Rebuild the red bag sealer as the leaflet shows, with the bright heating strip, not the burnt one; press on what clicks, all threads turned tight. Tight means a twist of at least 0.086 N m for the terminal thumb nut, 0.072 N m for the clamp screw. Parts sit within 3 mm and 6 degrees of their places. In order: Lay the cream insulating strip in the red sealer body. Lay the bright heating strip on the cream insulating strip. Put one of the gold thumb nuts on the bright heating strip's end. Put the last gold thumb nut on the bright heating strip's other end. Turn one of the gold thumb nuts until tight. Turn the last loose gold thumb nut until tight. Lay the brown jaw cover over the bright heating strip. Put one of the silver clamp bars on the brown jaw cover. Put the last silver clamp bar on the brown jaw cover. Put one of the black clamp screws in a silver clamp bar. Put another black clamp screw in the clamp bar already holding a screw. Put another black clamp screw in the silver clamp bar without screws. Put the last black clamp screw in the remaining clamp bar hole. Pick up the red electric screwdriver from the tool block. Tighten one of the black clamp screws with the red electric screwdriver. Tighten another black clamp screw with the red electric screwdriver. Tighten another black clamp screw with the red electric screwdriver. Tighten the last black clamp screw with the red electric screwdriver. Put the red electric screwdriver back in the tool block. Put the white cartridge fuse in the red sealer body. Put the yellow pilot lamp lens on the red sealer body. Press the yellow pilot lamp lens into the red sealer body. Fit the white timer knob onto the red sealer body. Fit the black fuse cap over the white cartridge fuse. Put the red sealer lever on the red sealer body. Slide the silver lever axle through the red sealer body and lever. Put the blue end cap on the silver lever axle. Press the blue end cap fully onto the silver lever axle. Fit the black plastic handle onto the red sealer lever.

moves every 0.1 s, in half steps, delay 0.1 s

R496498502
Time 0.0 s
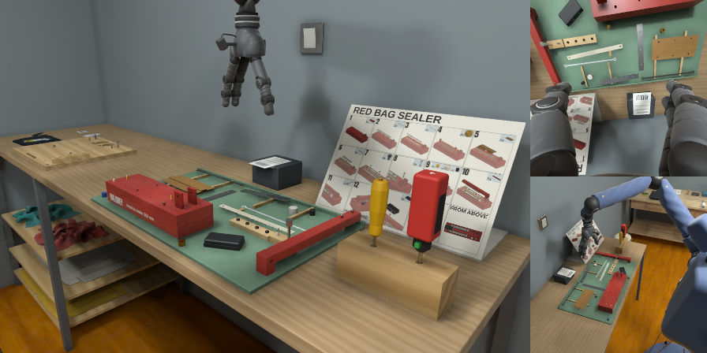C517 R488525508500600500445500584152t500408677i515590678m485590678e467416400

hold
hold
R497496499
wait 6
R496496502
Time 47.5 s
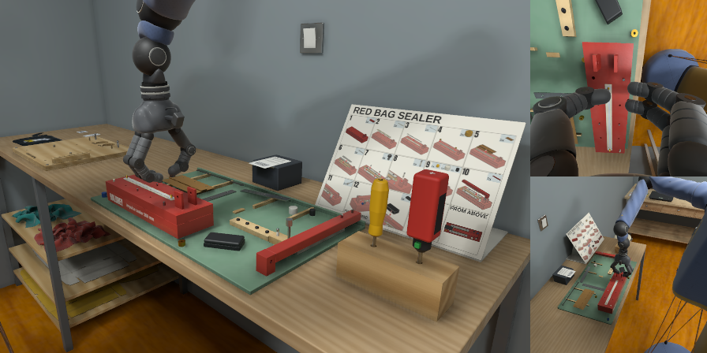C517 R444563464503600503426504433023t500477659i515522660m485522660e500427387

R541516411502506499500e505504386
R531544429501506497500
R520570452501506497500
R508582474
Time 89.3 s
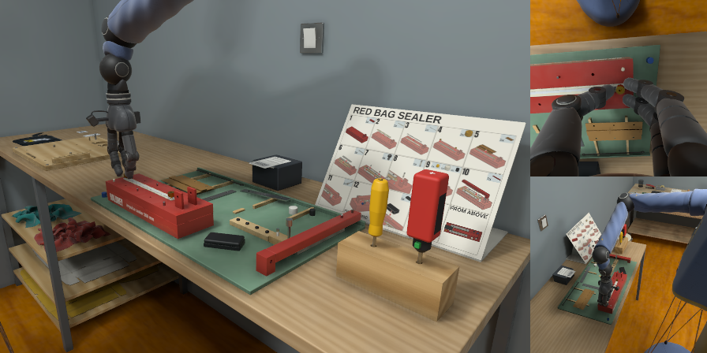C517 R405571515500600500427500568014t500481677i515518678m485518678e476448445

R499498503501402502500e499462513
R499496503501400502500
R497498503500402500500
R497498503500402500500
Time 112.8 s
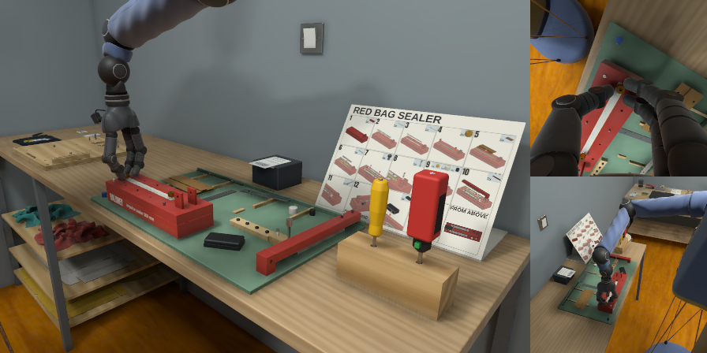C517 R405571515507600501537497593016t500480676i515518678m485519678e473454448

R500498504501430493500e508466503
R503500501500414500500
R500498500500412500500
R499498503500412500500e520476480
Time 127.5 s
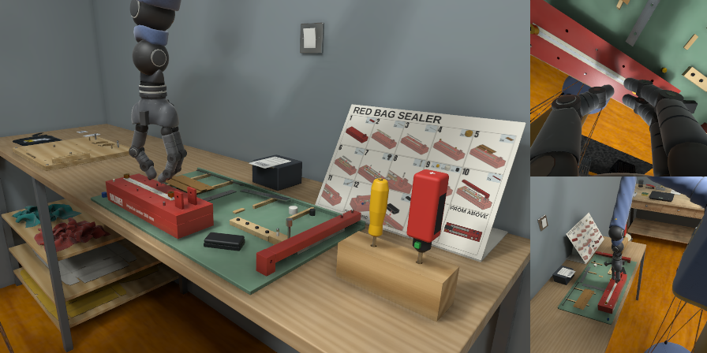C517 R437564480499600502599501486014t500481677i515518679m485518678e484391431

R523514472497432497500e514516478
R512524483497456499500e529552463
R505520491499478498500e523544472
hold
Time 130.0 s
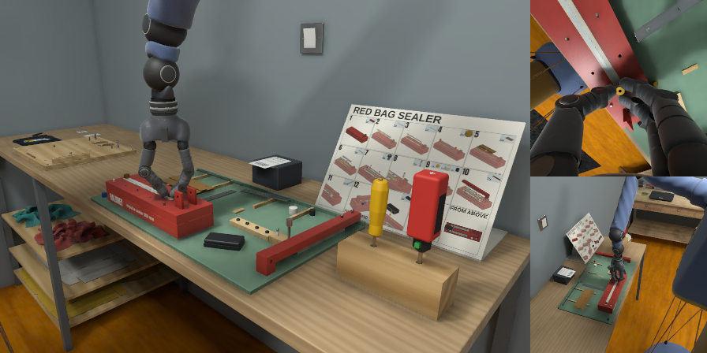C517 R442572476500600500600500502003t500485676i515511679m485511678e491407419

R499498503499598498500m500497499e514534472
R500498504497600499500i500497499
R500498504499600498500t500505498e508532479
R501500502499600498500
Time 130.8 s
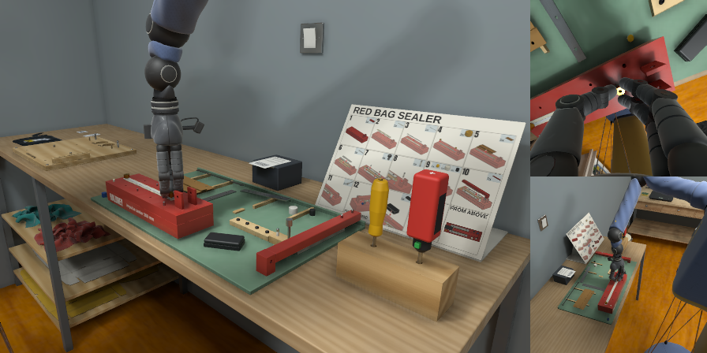C517 R443572477500600500510500401001t500486676i515510678m485510678e496422408

R502500499499598498500
R502498499499598498500
R501498497499598498500e505530476
R501498497499598498500
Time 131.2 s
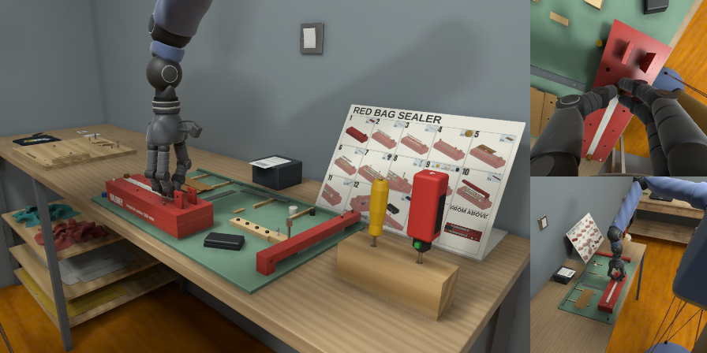C517 R444572477500600500440500420001t500486676i515510678m485510678e497428403

R499500498500598500500e504528474
R498500496500598500500
R498498496497598499500
R497498497497598499500e501530482
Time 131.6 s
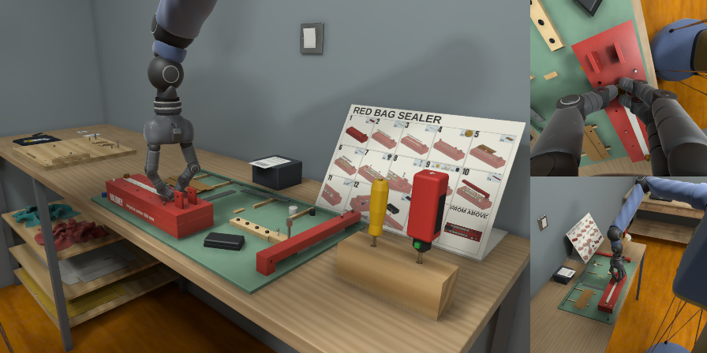C517 R444572477499600500402499482001t500487676i515510678m485511678e498435398

R497498497499600498500
R495498498499598498500e501530478
R495498498500598500500
R495500498500594500500e499524483
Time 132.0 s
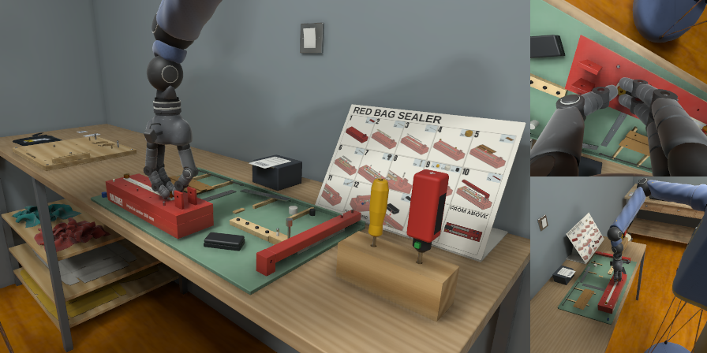C517 R444572476499600500416500554001t500487676i515510678m485511678e498441394

R496500500499594498500
R496498500497594499500
R494498501500596500500e497526484
R496498500499594498500
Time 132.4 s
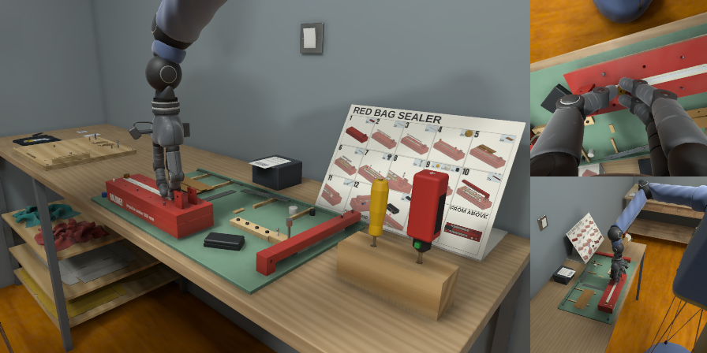C517 R443572475499600500472500596001t500487676i515510678m485511678e497446391

R496498502499594498500
R495500502500594500500e497522488
R496498502500594500500t500503499
R496498502499566498500t500502499i500499499m500499499
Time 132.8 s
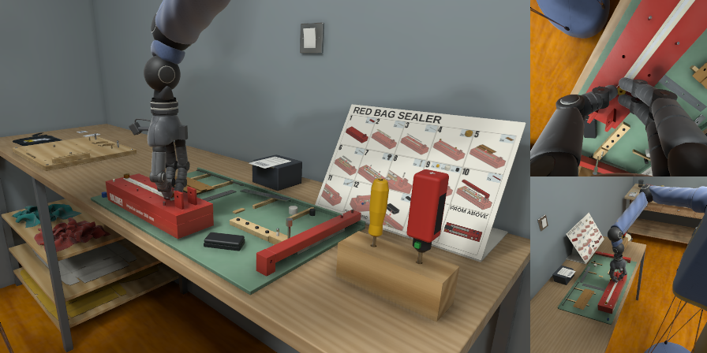C517 R443572476499600500542500591000t500487676i515509678m485510678e497451389

R498498501499528498500t500498500i500503500m500503500
Rt500495500i500507500m500507500
Rt500495500i500508500
R498498501t500496500i500508500m500506500
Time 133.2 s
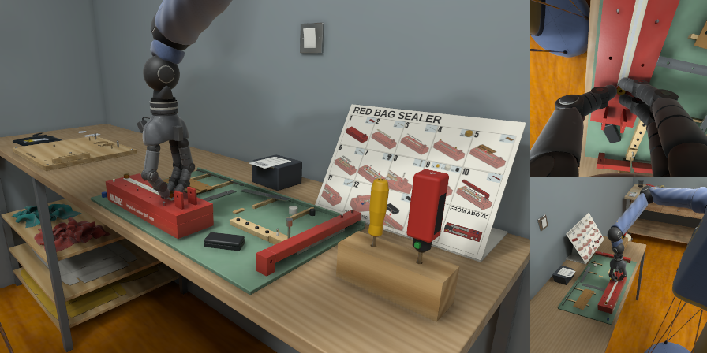C517 R443572476500600500560500580007t500484676i515513678m485514678e496452389

Ri500506500m500503500
Ri500502500
hold
Ri500499500
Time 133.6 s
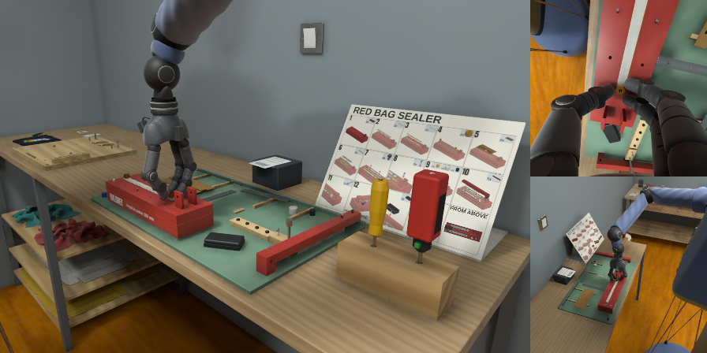C517 R443572476500600500560500580015t500481676i515519678m485518678e496452390

Ri500499500
R498498501500498500500
R498498501500472500500
R498496501500434500500e503482503
R498494501500412500500
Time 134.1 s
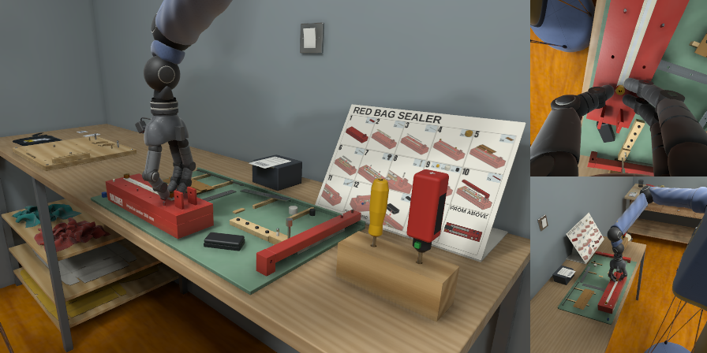C517 R443572476500600500539500592015t500481676i515518678m485518678e497450390

R498494501501406502500
R500496500501404502500e505474502
R500496500500404500500
R500498500500406500500
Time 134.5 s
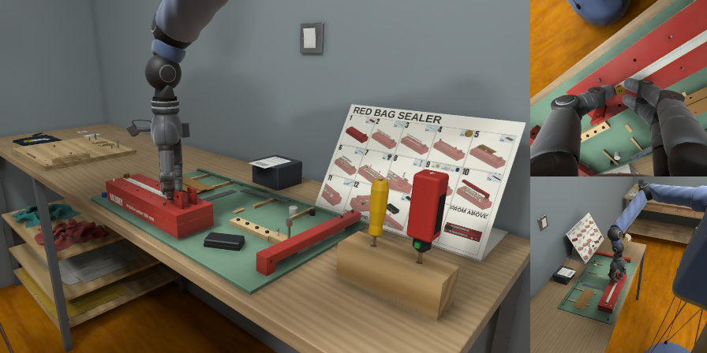C517 R443571476500600500469500595015t500481676i515518678m485518678e497444393

R501498502500406500500e503476507
R499498503501404502500
R498496505501404502500
R499498503500406500500e502478510
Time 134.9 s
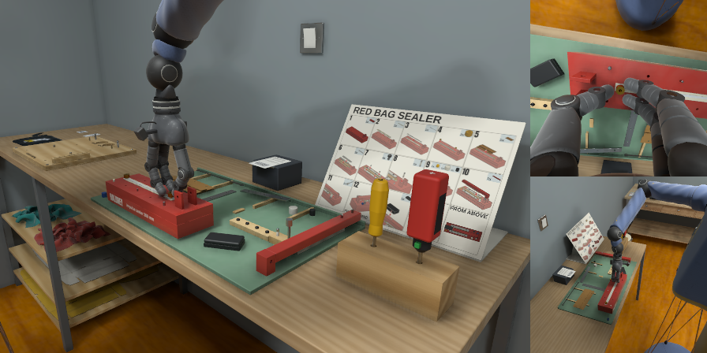C517 R444571476499600500414499551015t500481676i515518678m485518678e498440395

R499498503502406499500e500472515
R499496503502404499500
R497496503501404502500
R496498502500402500500e500472515
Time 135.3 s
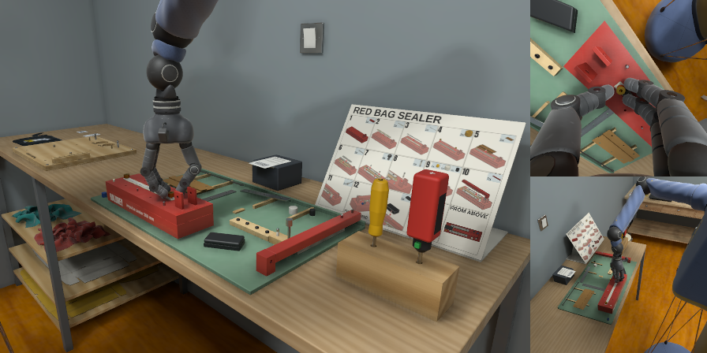C517 R444571477499600500402499481015t500481676i515518678m485518678e498434399

R497498503500402500500
R495498504500402500500e498470521
R495496502501402502500
R495496502501402502500
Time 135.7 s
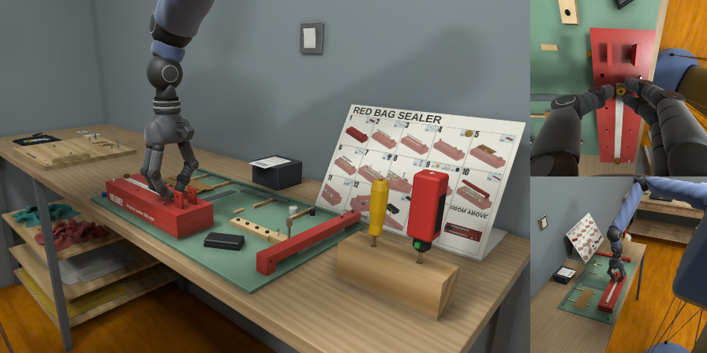C517 R443571477500600499441499420015t500481676i515518678m485518678e497427404

R496498500500402500500e497472519
R496498500502400499500
R494496501503400501500
R496496500500402500500
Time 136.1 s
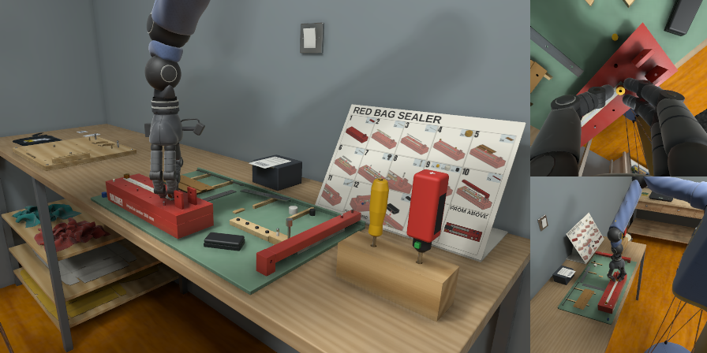C517 R443571477500600500511500401014t500481676i515516677m485518678e496421409

R497498499500402500500t500500501i500501501e492466526
R497498499501402502500
R496496500501402502500e492466521
R497498497500402500500
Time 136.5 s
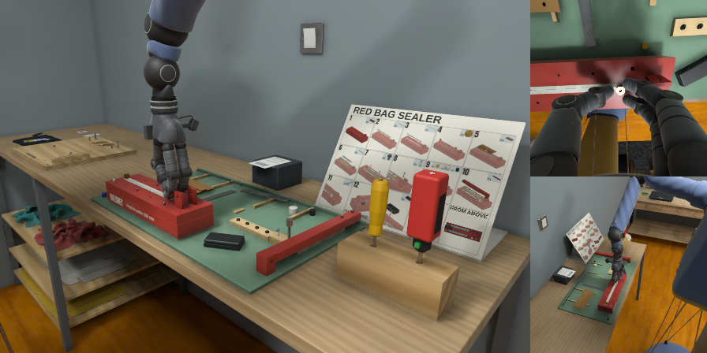C517 R442571477500600500576500435013t500481677i515517678m485516677e494413415

R497498497501400502500i500501500m500501501
R497498497501400502500e492468517
R497496497503402501500
R497498497500418500500
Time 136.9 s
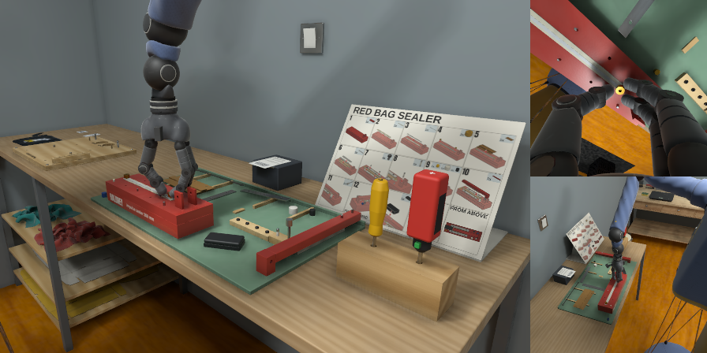C517 R442571476500600500599500511014t500481677i515517678m485516678e491407420

R499500498500456500500e501500497
R498500501500486500500t500506500i500495500m500495500
Re506514489
Rt500506500i500495500m500495500
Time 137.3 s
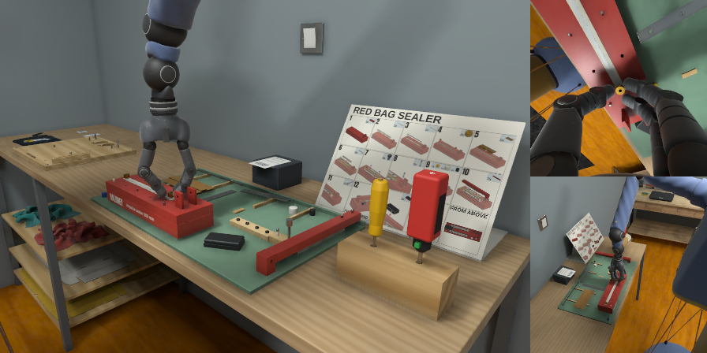C517 R442572476500600500597500524007t500484677i515515678m485514678e491407420

Rt500501500i500495500m500495500
Rt500500499i500494500m500495500
Ri500494500m500495500
Rt500505498i500498499m500499499
Rt500507498i500498498m500498498
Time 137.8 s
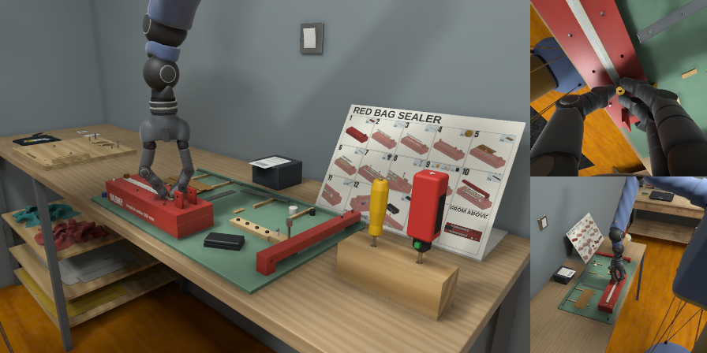C517 R442572476500600500597500524003t500484677i515510679m485509678e491407420

R496498500500516500500
R496498502500554500500t500506498i500497498
R499498503499586498500
R500498504499598498500e511532475
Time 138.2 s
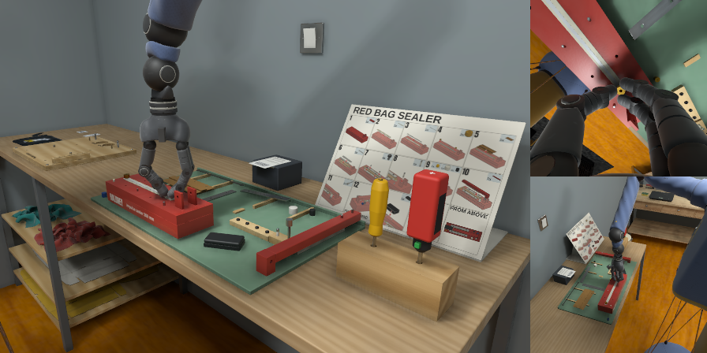C517 R442572476500600500599500488001t500486677i515511678m485509677e493411416

R500498504499600498500
R500498504499598498500
R499498503500598500500e510536474
R501498502500598500500
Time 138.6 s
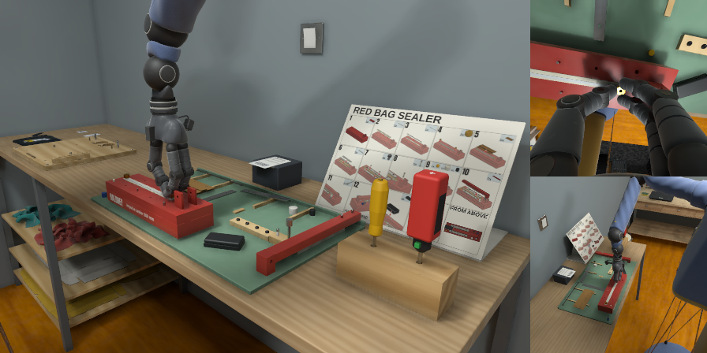C517 R442572477500600500565500424001t500486677i515510678m485509677e495418411

R501500502499600498500
R501498502499600498500e505532478
R502498499497598499500
R502498499497598499500
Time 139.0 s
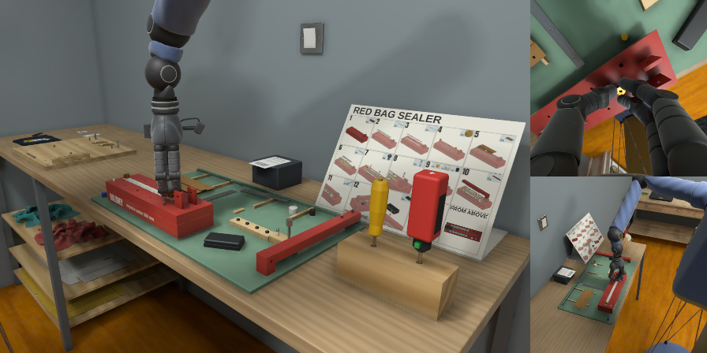C517 R443572477500600500495500400000t500486677i515510677m485509677e496425406

R500500500499600498500e505534476
R499500498499598498500
R499498498499598498500e505528476
R499498498499600498500
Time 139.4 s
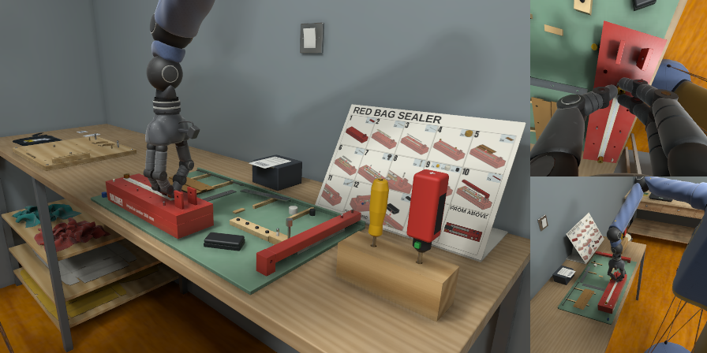C517 R444572477500600500429499430000t500487677i515509677m485509677e497431401

R498500496499598498500e503530477
R497500497500598500500
R497498497500598500500e502528475
R497498497497596499500
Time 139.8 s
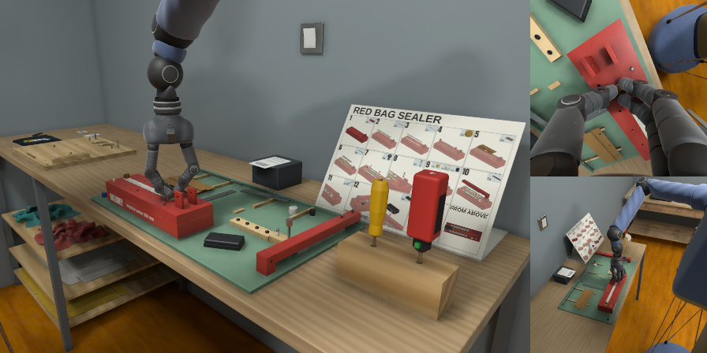C517 R444572477499600500400499497000t500487676i515509677m485509677e498437396

R495498498497596499500
R495498498499596498500e500526480
R495498498500594500500
R493498499500594500500e499522483
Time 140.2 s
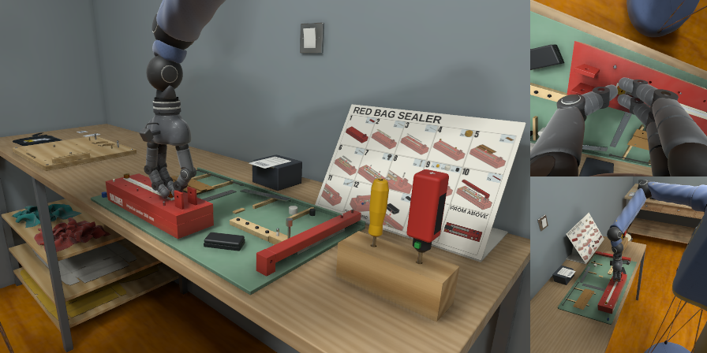C517 R444572476499600500423500564000t500487676i515509677m485509677e497443393

R494500501499594498500
R494498501499594498500
R494498501500594500500e497526484
R494500501500594500500
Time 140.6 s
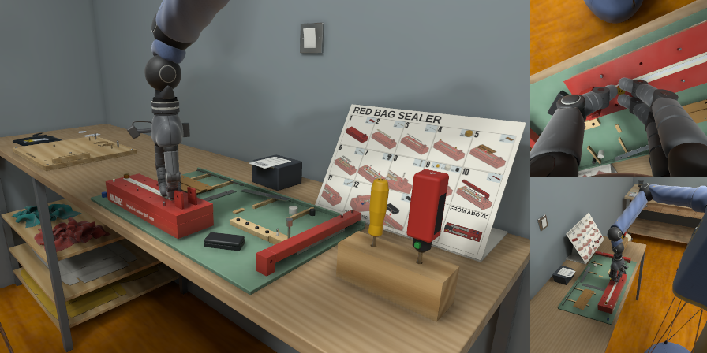C517 R443572475500600500484500599000t500487677i515509677m485509677e497448390

R493498503500594500500
R493498503499594498500e497520493
R495498504499592498500i500499500e498516495
R495498504500560500500t500502499i500501500m500500499
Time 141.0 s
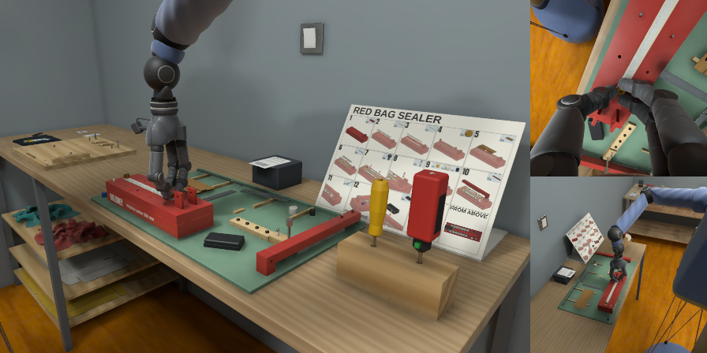C517 R442572476500600500552500585000t500487677i515509677m485509677e496453389

R497498503500522500500t500498500i500505501m500504501
Rt500495500i500508501m500508501
Rt500495500i500508501m500508501
Rt500495500i500506501
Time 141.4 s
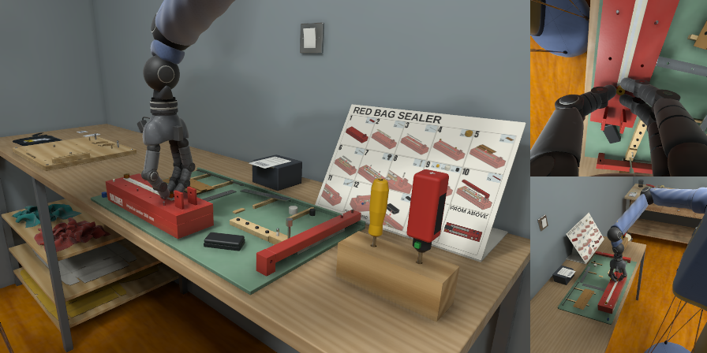C517 R442572476500600500560500580010t500483677i515515678m485515678e496453389

Rt500498500i500503500
Ri500501500
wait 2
R497496499500460500500
R499494498500420500500
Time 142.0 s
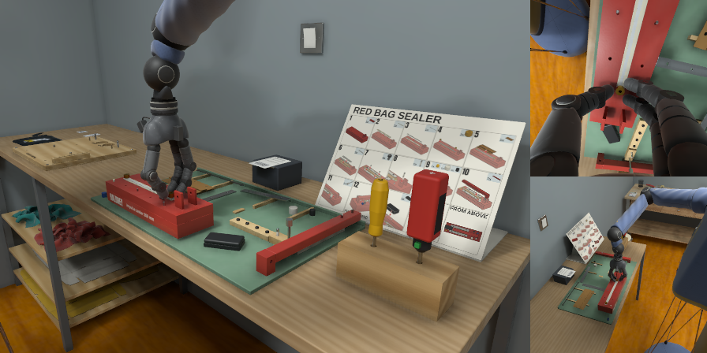C517 R442572476500600500557500582015t500481677i515518678m485518678e496453389

R502494499500406500500e505476502
R500496500500406500500
R500498500501406502500e504474505
R500498500501404502500
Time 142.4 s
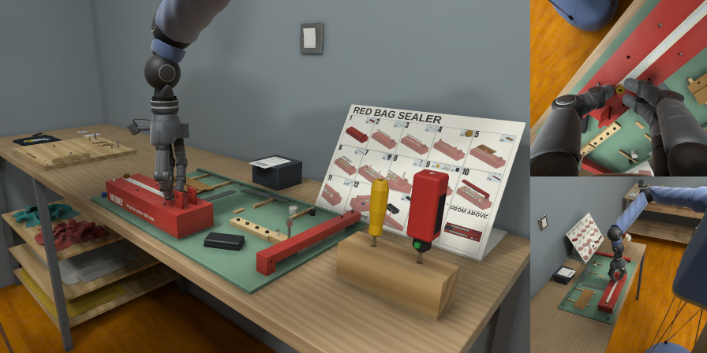C517 R443571476500600500491500600015t500481677i515518678m485518678e497448391

R501496502500404500500
R500498500500406500500e503478507
R501498502501406502500
R499498503501406502500
